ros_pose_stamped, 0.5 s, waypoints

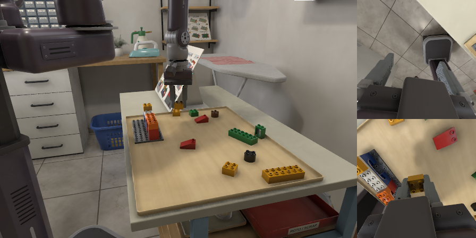R 355 -249 97, 0 0 -100, 45 -89 0, 31. L 411 262 312, -1 0 -100, -27 -96 0, 94. Base. Camera -341 -677 362, 79 49 -37, 52 -85 -2
right_pose: {position: {x: 0.3546, y: -0.2493, z: 0.0975}, orientation: {x: 0.972, y: 0.234, z: 0.000, w: 0.002}}
right_gripper: {position: 0.0308}
left_pose: {position: {x: 0.4108, y: 0.2620, z: 0.3118}, orientation: {x: 0.991, y: -0.137, z: -0.004, w: 0.000}}
left_gripper: {position: 0.0940}
base: {forward: 0.0000, left: 0.0000, turn_left: 0.000}

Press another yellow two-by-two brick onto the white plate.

right_pose: {position: {x: 0.3024, y: -0.1627, z: 0.1015}, orientation: {x: 0.933, y: 0.361, z: -0.003, w: -0.001}}
right_gripper: {position: 0.0188}
left_pose: {position: {x: 0.4107, y: 0.2628, z: 0.3117}, orientation: {x: 0.990, y: -0.140, z: -0.002, w: 0.001}}
